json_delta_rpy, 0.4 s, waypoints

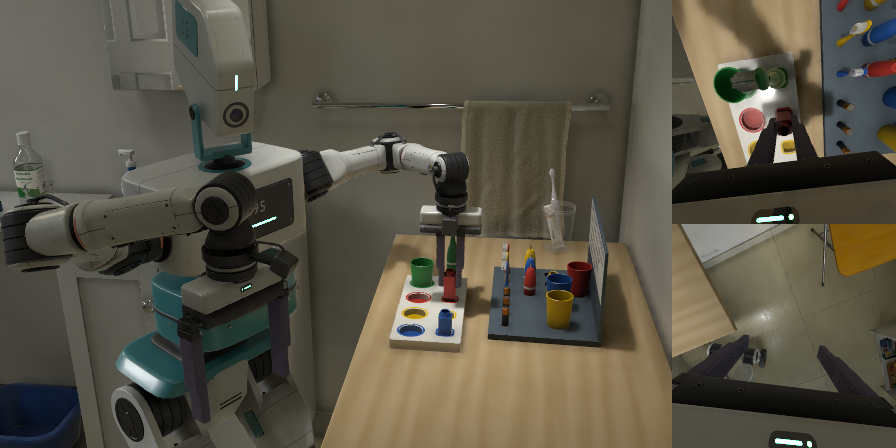R 498 -353 250, 0 0 -100, 0 -100 0, 128. L 298 421 69, 0 0 -100, 86 51 0, 26. Base. Camera 1215 -937 816, -64 69 -35, 74 67 -4

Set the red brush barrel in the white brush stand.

{"right": {"position": {"x": -0.1, "y": 0.0, "z": 0.0}}, "left": {"position": {"x": 0.4, "y": -0.4, "z": -9.6}, "grip": 0.15}}
